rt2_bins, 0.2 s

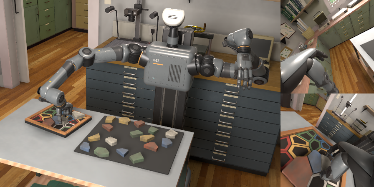R 486 -481 38, -3 -4 -100, -100 -1 3, 31, tips 17 13 124, 26 76 125, 6 45 64, -14 42 57. L 370 401 384, 0 0 -100, -96 -29 0, 96, tips 17 13 122, 29 -106 123, 6 -107 125, -18 -107 121. Base. Camera 1947 373 990, -87 -25 -42, -30 95 6

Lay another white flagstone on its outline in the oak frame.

0 128 128 128 128 128 128 212 128 123 129 129 133 129 128 128 128 128 128 128 128 128 128 128 128 128 0 128 128 128 128 128 128 128 128 128 128 128 128 128 128 128
